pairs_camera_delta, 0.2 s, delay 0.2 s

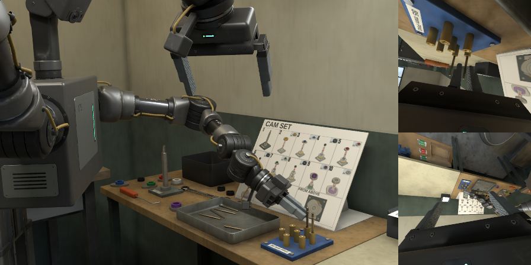R 43 -70 697, 22 71 66, -94 -3 35, 110. L 274 216 1217, 73 58 -36, 54 -16 83, 15. Base. Camera 502, -3 -99 -17

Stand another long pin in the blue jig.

R: position x=+0 y=+0 z=+0 | L: position x=-27 y=-72 z=+11 rotation rx=+1.1 ry=+0.1 rz=+1.9 | base forward=+0 left=+0 turn_left=+0.0
